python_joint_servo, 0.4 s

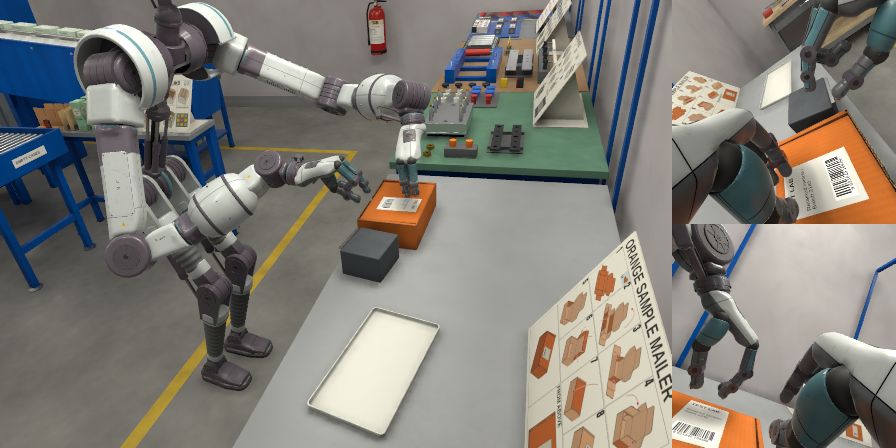R joints 26 28 -28 126 -33 -53 65, 686 -143 958, 74 6 -67, 67 -18 72, 11, tips 22 36 153, 23 81 155, 9 54 93. L joints 78 21 -53 79 74 -71 -38, 800 -37 930, 7 0 -100, -19 98 -2, 27, tips 20 -33 153, 30 -82 155, 6 -81 154. Torso joints 491. Base. Camera 1089 -1250 1565, -34 79 -51, 93 34 -10
right.servo_j([0.456, 0.491, -0.491, 2.202, -0.578, -0.926, 1.129])
right.gripper.move(0.011)
right.move_thumb(0.022, 0.036, 0.153)
right.move_index(0.023, 0.081, 0.155)
right.move_middle(0.009, 0.054, 0.093)
left.servo_j([1.361, 0.369, -0.926, 1.385, 1.285, -1.237, -0.667])
left.gripper.move(0.027)
left.move_thumb(0.020, -0.033, 0.153)
left.move_index(0.030, -0.082, 0.155)
left.move_middle(0.006, -0.081, 0.154)
torso.move(0.491)
base.move(0.000, 0.000, 0.000)

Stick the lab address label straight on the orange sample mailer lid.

right.servo_j([0.442, 0.606, -0.398, 2.223, -0.457, -0.890, 1.143])
right.gripper.move(0.012)
right.move_index(0.023, 0.081, 0.154)
left.servo_j([1.335, 0.381, -0.941, 1.362, 1.293, -1.202, -0.704])
left.gripper.move(0.025)
left.move_thumb(0.021, -0.035, 0.153)
left.move_index(0.030, -0.081, 0.154)
